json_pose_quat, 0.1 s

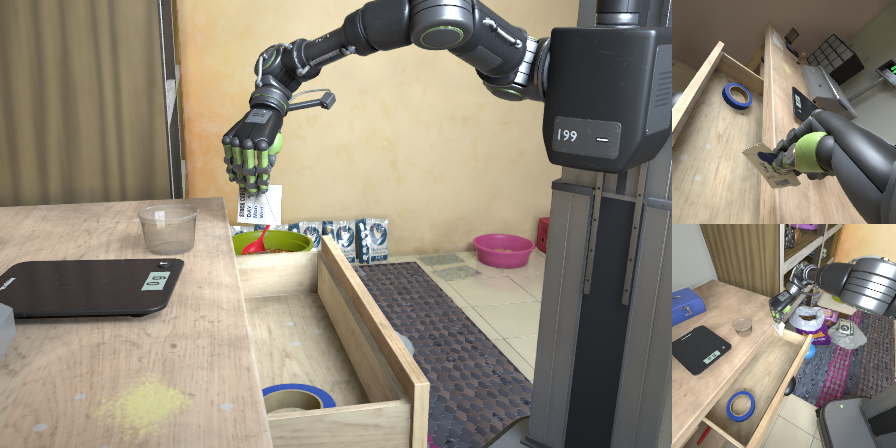R 477 -362 230, 12 2 -99, 88 46 11, 0, tips 15 41 114, 25 54 110, 7 54 116, -11 51 111, -28 53 98. Camera 1149 438 473, -70 -66 -28, -69 73 0
{"arm": {"position": [0.477, -0.362, 0.230], "rotation": [0.045, 0.520, 0.852, 0.037], "gripper": 0.000, "thumb": [0.015, 0.041, 0.114], "index": [0.025, 0.054, 0.110], "middle": [0.007, 0.054, 0.116], "ring": [-0.011, 0.051, 0.111], "little": [-0.028, 0.053, 0.098]}}

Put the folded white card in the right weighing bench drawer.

{"arm": {"position": [0.472, -0.345, 0.221], "rotation": [0.013, 0.474, 0.880, -0.008], "thumb": [0.018, 0.057, 0.109], "index": [0.024, 0.051, 0.109], "middle": [0.006, 0.047, 0.113]}}
